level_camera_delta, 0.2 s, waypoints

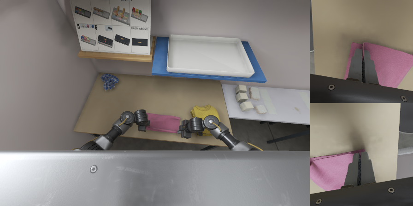R 175 838 245, -29 95 10, -13 6 -99, 2. L -76 836 287, 1 100 9, 12 -10 99, 2. Base. Head 0 60. Camera 1620, 0 87 50, 100 0 0

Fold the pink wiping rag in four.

R501493506502500500503 L500494505502500500498 B500500500
